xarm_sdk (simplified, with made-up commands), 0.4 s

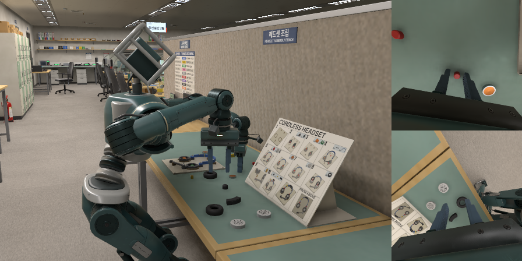R 198 -452 182, 0 0 -100, -94 35 0, 39. L 482 -6 14, 0 0 -100, -50 -87 0, 31. Base. Camera -196 -1419 517, 31 93 -21, 95 -31 0
right.set_servo_cartesian([198.2, -451.8, 182.2, -179.9, 0.1, -110.3])
right.set_gripper_position(303)
left.set_servo_cartesian([482.2, -6.3, 14.5, 179.7, -0.1, -29.8])
left.set_gripper_position(242)
base.move(0.0, 0.0, 0.0)

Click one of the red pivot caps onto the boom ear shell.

left.set_servo_cartesian([482.1, -6.3, 14.9, 179.5, -0.2, -29.8])
left.set_gripper_position(51)
base.move(0.0, -0.2, 0.0)
